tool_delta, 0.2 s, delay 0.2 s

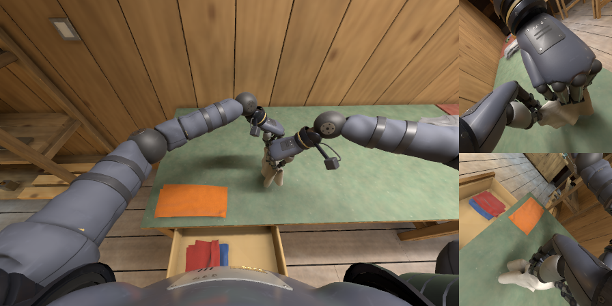R 172 474 309, 7 99 10, -100 7 -3, 0, tips 13 36 125, 19 52 126, 1 50 127, -13 49 122, -27 49 110. L 169 474 406, 7 100 -1, -100 7 -3, 0, tips 14 -38 125, 22 -53 126, 4 -52 126, -13 -47 122, -28 -49 110. Base. Head 0 52. Camera 1452, 0 79 62, 100 0 0

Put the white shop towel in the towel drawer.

R499500501500500500499t507537482i500480491m504487493r500499499l500500500 L498500501t506464482i497522490m500509495r500500500l500500500 B473500500
